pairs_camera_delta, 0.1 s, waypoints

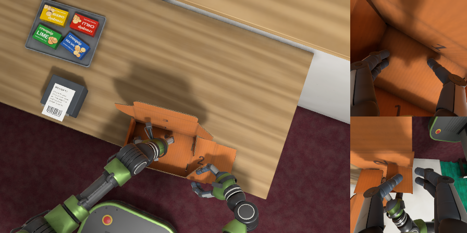R 79 213 1473, -68 -10 73, -22 97 -7, 25, tips 0 -21 145, 12 21 147, -12 21 147. L -77 81 1513, -8 -17 98, 99 -15 6, 80, tips 0 49 145, 12 -47 147, -12 -50 145. Base. Camera 2309, 0 -15 -99

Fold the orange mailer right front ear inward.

R: position x=-50 y=-10 z=+1 rotation rx=-0.7 ry=-0.4 rz=+0.0 grip=-25 thumb thumb_x=+0 thumb_y=+19 thumb_z=-7 index index_x=+0 index_y=-15 index_z=-5 middle middle_x=+0 middle_y=-15 middle_z=-5 | L: position x=-5 y=+6 z=+13 rotation rx=-0.7 ry=-1.1 rz=+0.4 grip=-2 thumb thumb_x=+0 thumb_y=-2 thumb_z=+0 index index_x=+0 index_y=+1 index_z=-1 middle middle_x=+0 middle_y=+2 middle_z=+1 | base forward=+0 left=+0 turn_left=+0.0
